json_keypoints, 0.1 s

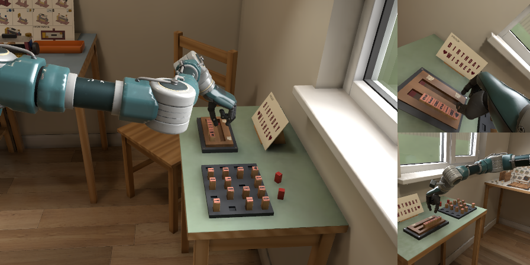R 669 -230 81, 2 0 -100, 76 -65 1, 11, tips 15 29 124, 15 65 126, 6 43 74, -10 41 65, -22 40 59. Base. Camera -125 -894 687, 61 59 -53, 71 -71 3
{"arm": {"points": [667.3, -229.8, 201.1, 657.7, -220.2, 80.9, 680.9, -239.9, 81.3], "thumb": [14.9, 28.8, 124.2], "index": [14.8, 65.4, 125.9], "middle": [6.4, 43.2, 73.8], "ring": [-10.4, 40.8, 65.0], "little": [-21.7, 39.5, 59.0]}, "base": [0.0, 0.0, 0.000]}

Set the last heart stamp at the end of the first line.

{"arm": {"points": [649.7, -279.5, 200.2, 639.7, -269.9, 80.0, 663.1, -289.7, 80.4], "thumb": [14.9, 29.3, 124.2], "index": [14.7, 64.2, 125.8], "middle": [6.1, 43.6, 73.8], "ring": [-10.4, 40.0, 65.3], "little": [-21.6, 39.6, 58.8]}, "base": [0.1, 0.1, 0.000]}
